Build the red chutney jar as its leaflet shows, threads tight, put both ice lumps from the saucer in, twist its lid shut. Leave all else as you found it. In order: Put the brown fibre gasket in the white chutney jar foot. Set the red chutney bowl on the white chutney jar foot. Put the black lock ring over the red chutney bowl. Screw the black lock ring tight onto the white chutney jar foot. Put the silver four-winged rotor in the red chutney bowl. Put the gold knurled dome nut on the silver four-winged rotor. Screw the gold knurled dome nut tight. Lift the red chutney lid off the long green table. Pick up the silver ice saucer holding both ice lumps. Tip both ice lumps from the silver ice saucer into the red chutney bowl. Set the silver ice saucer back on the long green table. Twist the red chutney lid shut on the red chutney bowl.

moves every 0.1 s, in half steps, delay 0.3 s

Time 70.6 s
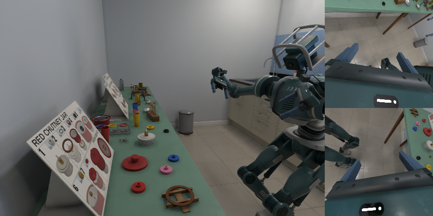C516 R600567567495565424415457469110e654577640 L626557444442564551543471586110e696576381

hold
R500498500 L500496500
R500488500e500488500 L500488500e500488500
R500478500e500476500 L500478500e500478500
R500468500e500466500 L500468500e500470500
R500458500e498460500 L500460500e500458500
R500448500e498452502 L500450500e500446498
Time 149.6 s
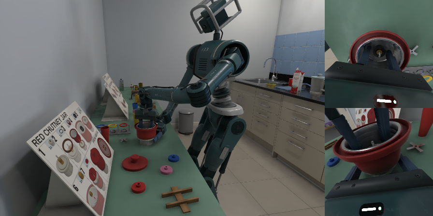C516 R477610485448528419416500554094e530575597 L478601484500600501400500496044e537541437

L500500500500396500500e503512505
L500500500500396500500
L500500500500396498500
L500500500502396498500
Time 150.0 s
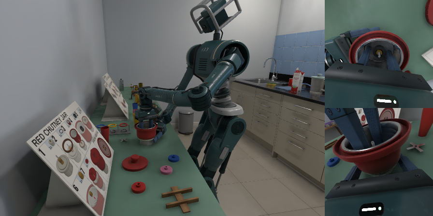C516 R477610485448528419416500554094e530575597 L478601484500600501425500434044e538544438

L500500498500396500500
L500500500500396500500
L500500502500396500500
L500500500500396500500e506518511
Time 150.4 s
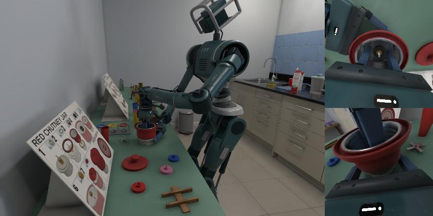C516 R477610485448528419416500554094e529575597 L478601484500600501493501400044e539547440

L500500500500396500500
L500500500500396500500
L500500500500396500500
L500500498500394498500
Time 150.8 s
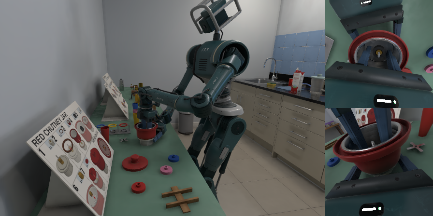C516 R477610485448528419416500554094e529575597 L478601484500600500571500430044e541553443

L498500500502394500500e507520519
L498500500500396500500
L500500500500404500500
L500500500500440500500
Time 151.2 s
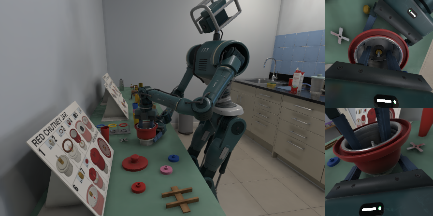C516 R477610485448528419416500554094e529575597 L479601484500600501600500491044e543557447

L500500500500478500500
hold
hold
L502500500500518500476
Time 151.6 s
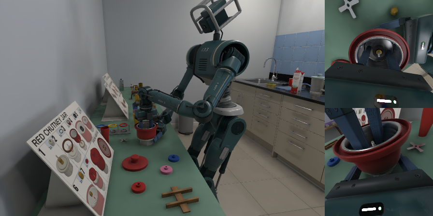C516 R477610485448528419416500554094e529575597 L478601484500600501584500554044e544562451

L500500500500538500500
L500500500500566500500
L500500500500592500500
L500500500500604502500e488472474
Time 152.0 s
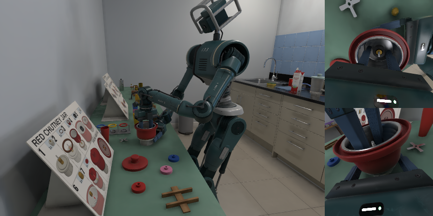C516 R477610485448528419416500554094e529575597 L479601484500600501589499546035e544561450

L500500500500604502500
L500500502500604502500
L500502502500604500500
L502502502500606500500
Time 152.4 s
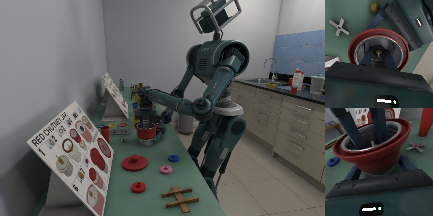C516 R477610485448527419416500554094e530575597 L478601484500600501598500482033e542556445

L502502500500604502500
L502502500500604502500
L502502500500604500500e491474484
L502502500500606500500
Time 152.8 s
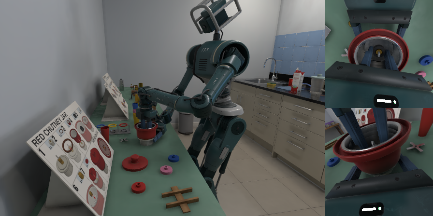C516 R477610485448528419416500554094e529575597 L478601484500600500557500418033e540551442

L502502500500606500500
L502502500500604500500
L502502500500604500500
L502502500500604500500
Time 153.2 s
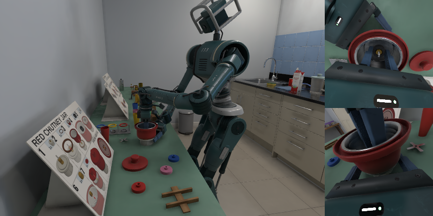C516 R477610485448528419416500554094e529575597 L478601484500600500493500400033e539547439

L502502500498604500500
L500502500498604500500
L500502500500604500500
L500502500500604502500
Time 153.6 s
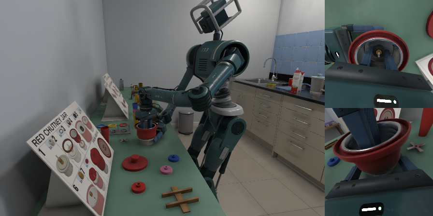C516 R477610485448528419416500554094e529575597 L478601484500600501419501441033e537542437

L500502500500604502500
L500502500500604502500e493480495
L500502500500604502500
L500502500500604502500
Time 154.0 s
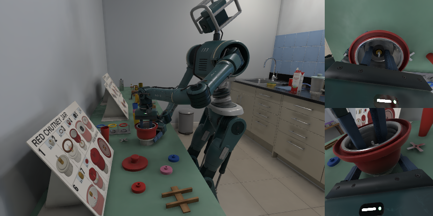C516 R477610485448528419416500554094e529575597 L478601484500600501400500505033e536540437

L500502500500604500500
L500502500500606500500
L500502500500602500500
L500502500500578500500
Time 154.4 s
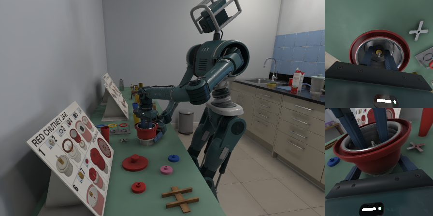C516 R477610485448528419416500554094e530575597 L478601484500600500431500573034e535536436

R500500500500500500500 L500500500500492500500
hold
hold
hold
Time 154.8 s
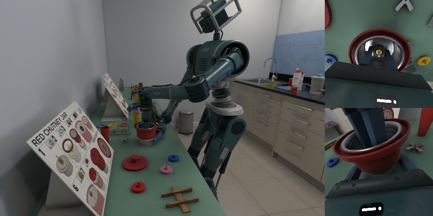C516 R477610485447528420416500555094e530575596 L479601484501600500493500600034e534534436

hold
L500500500500514500500
L500500500500526500500
L500500500500534500500
L500500500500536500500
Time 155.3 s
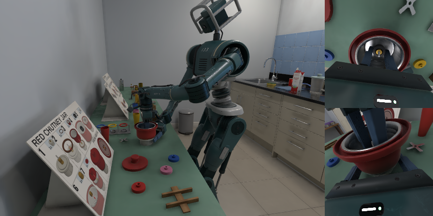C516 R477610485448528419416500555094e530575596 L478601484500600500479500598033e534535436

L500500500500536500500
L500500500500536500500
L500500500500536500500
L500500500502534500500
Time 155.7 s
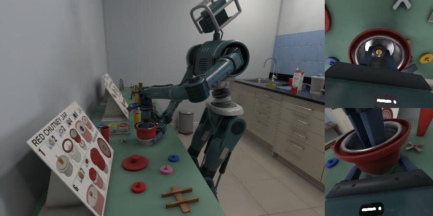C516 R476610485446528421417500556094e530575596 L478601484501600500498500600033e534534436

L500500500502532500500
L500500502500530500500
L500500502500520500500
hold
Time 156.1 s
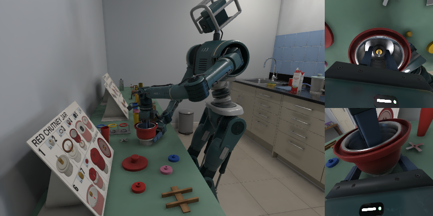C516 R476610485447528420417500555094e530575596 L478601484501600501526499597034e534533435

hold
R500500498500498500516 L500500500500500500511
hold
L500500500
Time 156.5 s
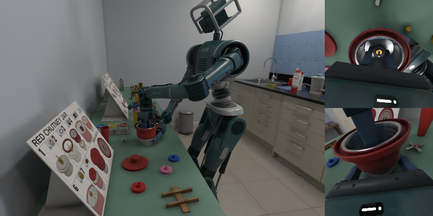C516 R476610485447528420417500555094e530575597 L478601484501600500537500593033e533533435

hold
hold
hold
R514492523 L500472500
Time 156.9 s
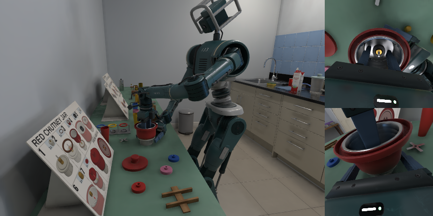C516 R477610485448528419416500554110e530575596 L478601484501600500537500593044e533533435

R529484546 L500440500
R540480564 L500414500
R545472571 L499408496500500502500e499456484
R530456570500504498500 L490424486502496513500
R511436567503508496500 L483446479506490525500
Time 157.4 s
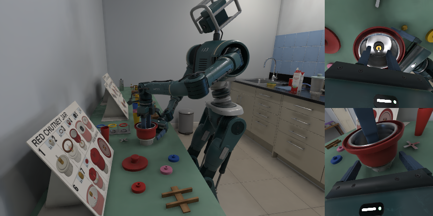C516 R481608491448528419416500554110e529575603 L478593485500600500537500593044e533530434

R490424559503512496500 L478468472507486532500
R477420553505514495500 L477482470506486534500
R466424557505516493500 L477486470506488534500
R458434568505518493500 L477486470506488534500
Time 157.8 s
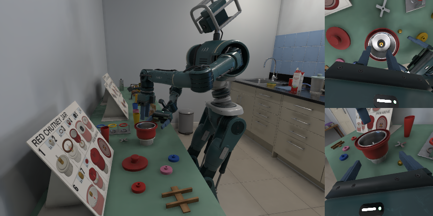C516 R486597506445530422418501558110e528571620 L476578481487599502532502595044e536523429

R452448577505520493500 L479486470506486534500
R449460583505522493500 L479484470506486534500
R446472586505522493500 L479482470506488534500
R446480590508520491500 L479482470506488534500
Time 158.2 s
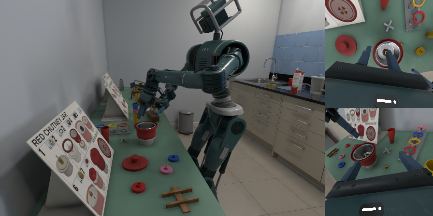C516 R478582520437536431427502568110e520561630 L471575474463593504522505598044e546523422

R445482592508520491500 L479484470508486534500
R448480590507522493500 L479482470508486534500
R448482590505522493500 L482482473507488532500
R448482590506520491500 L484486473505490529500
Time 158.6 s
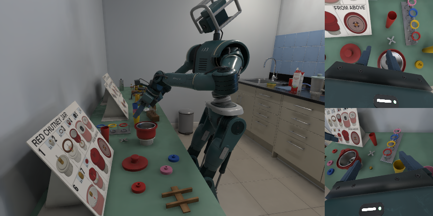C516 R467576539430543443438503579110e518551642 L467571468440580503511504599044e555523417

R448482590508520491500 L488488478504492523500
R450480589507520493500 L491490484503492517500
R455484582505520493500 L492494488502494513500
R459486572505518493500 L493494491500496510500
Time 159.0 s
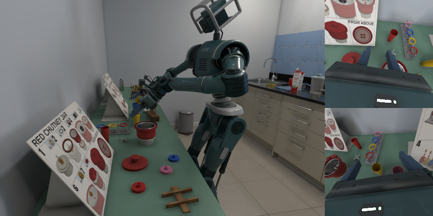C516 R454571561424550459453502588110e520539654 L463567461423563500501501600044e564525415

R468488557505514495500 L497496493501498506500
R476490545505510497500
R480494535503508496500
R483494528502506498500
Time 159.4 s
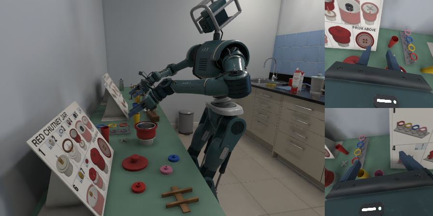C516 R446568575422555470464501593110e522533658 L461566459418558498497500600044e565525415

R491496515
R497498504500502500500
hold
hold
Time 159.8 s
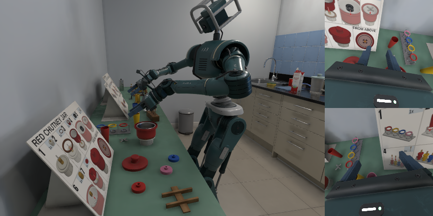C516 R442566582422557475469500595110e523529661 L461566459418557498497500600044e565526414

L494512509501498492506
L489524518503494484500
R500502500 L483534526504492476500
L481538527505490472500
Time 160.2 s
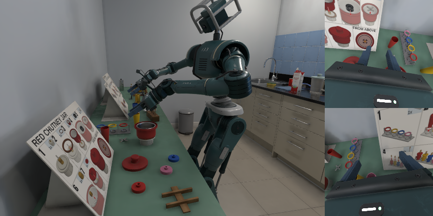C516 R442566582422557475470500595110e523529660 L461566459418558498497500600044e565526414

L480540531503490470500
L482542533504490468500
L482542535505490468500
L482542535505490468500
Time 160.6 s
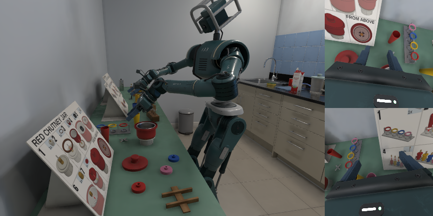C516 R442566582422557475470500595110e523529660 L458574465430571496491497600050e556529419

L482542535505490468500
L482540535505490468500
L482540535505490468500
L482540535505490468500
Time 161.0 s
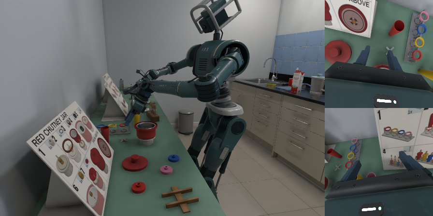C516 R442566582422557475470500595110e523529660 L454583472450586494483496598050e542532428

L482538535505490468500
L482536533505490470500
L484532532505492472500
L487528528504494476500
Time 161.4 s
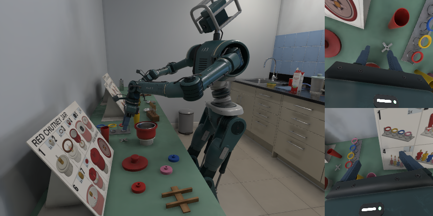C516 R442566582422557475470500595110e523529660 L449592480472596496474497597050e529534440

L488522520503494482500
L491518515502494486500
L494512511500496490500
L496510511501498492500
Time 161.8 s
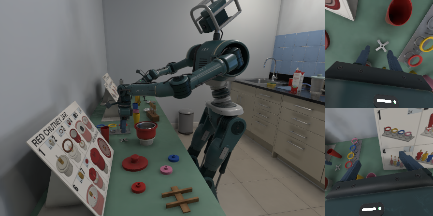C516 R442566582422557475470500595110e523529660 L446599487492600499468499595050e520535456

hold
L498502502500498498500
hold
hold
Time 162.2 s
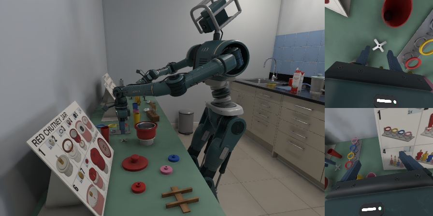C516 R442566582422557475470500595110e523529660 L445601489499600500466500594050e516534465

hold
L504524503
L507544505
L507548505
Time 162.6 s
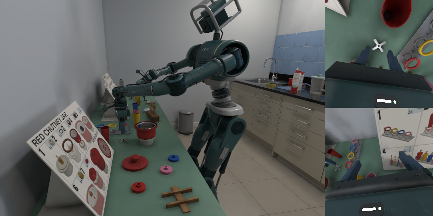C516 R442566582422557475470500595110e523529660 L445601490500600500465500594050e515534466

L502536502
L502528500
L500520500
L500512500
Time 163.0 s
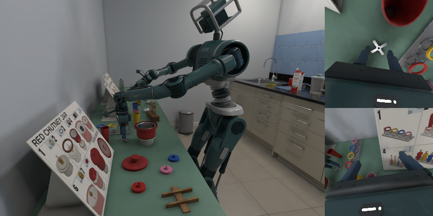C516 R442566582422557475470500595110e523529660 L446609490500600500465500594050e516537468

L500506500
hold
hold
hold
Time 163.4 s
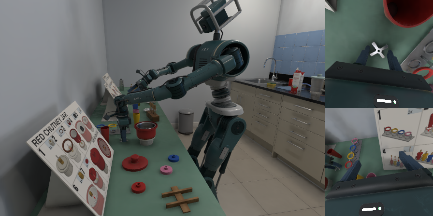C516 R442566582422557475470500595110e523529660 L446613490500600500465500594050e516539471

L498504500500500500467
L498506498
hold
hold
hold
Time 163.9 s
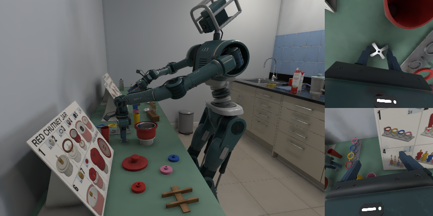C516 R442566582422557475470500595110e523529660 L446614490500600500465500594042e516539471

hold
L500472500
L500442500
L498416498499500504500e499466449
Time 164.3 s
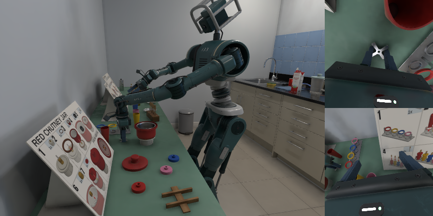C516 R442566582422557475470500595110e523529660 L446614490500600500465500594031e516539472

L498404498499502508500
L499396496497504516500
L497394495496506522500
L497392493496508526500
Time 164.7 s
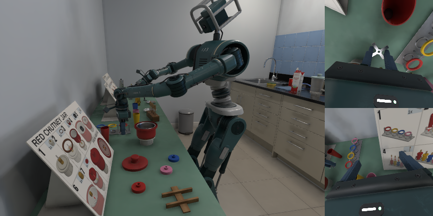C516 R442566582422557475470500595110e523529660 L446600490497600499465500594031e516535465

L497392493496510526500
L495392493493510527500
L495392495493508527500
L497392493495508528500
